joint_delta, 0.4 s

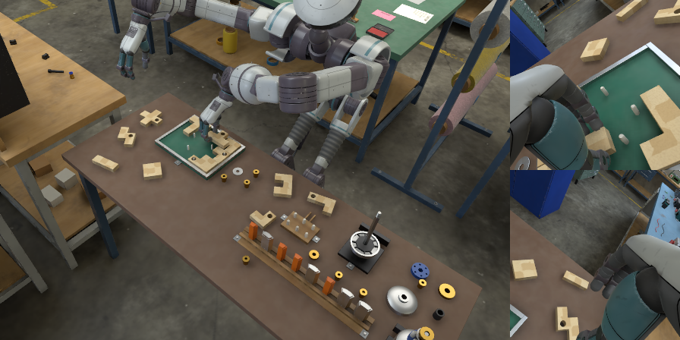R joints 109 80 -51 111 -96 81 -159, 669 -457 318, 0 0 -100, 99 16 0, 60, tips 21 18 153, 30 98 155, 6 98 155. L joints 140 0 -113 120 62 -82 129, 534 -212 58, 0 -2 -100, -100 -5 0, 28, tips 22 -31 153, 29 -79 155, 5 -81 154. Torso joints 350. Base. Camera 1453 704 1243, -55 -40 -73, -64 77 6

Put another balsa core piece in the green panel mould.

R500500500500500500500501t500500500i500499500m500500500 L495500496501491501503485t502479495i500514496m500506498 B500500500
